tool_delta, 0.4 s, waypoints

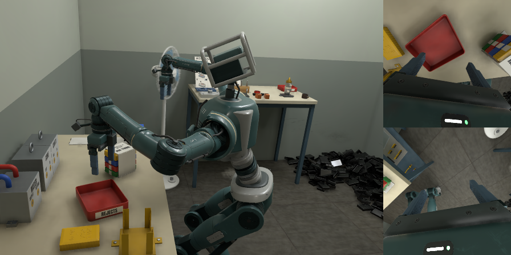R -124 471 1823, -1 100 0, 27 1 96, 104. L -270 507 976, 1 100 0, 24 0 97, 100. Base. Camera 641, 2 34 94, 100 -6 0

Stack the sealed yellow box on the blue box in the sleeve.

R500500500 L472339536500500459500 B500500500
